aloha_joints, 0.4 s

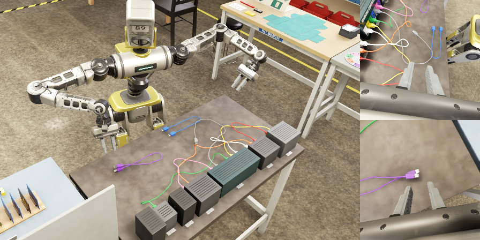R joints 57 83 -70 142 56 -73 62, 352 -279 107, 41 1 -91, 1 -100 0, 33. L joints 61 110 -67 93 144 -90 -98, 278 459 228, 13 -69 -71, -98 -17 -1, 26. Torso joints 447. Base. Camera 1480 -574 1289, -66 38 -65, 45 89 8
[1.064, 1.923, -1.174, 1.628, 2.515, -1.564, -1.711, 0.23, 0.994, 1.446, -1.226, 2.473, 0.975, -1.268, 1.086, 0.30, 0.447, 0.000, 0.000, 0.000]

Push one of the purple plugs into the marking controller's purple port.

[1.064, 1.923, -1.174, 1.628, 2.515, -1.564, -1.711, 0.23, 1.003, 1.086, -1.208, 2.370, 0.912, -1.700, 1.692, 0.30, 0.447, 0.000, 0.000, 0.000]
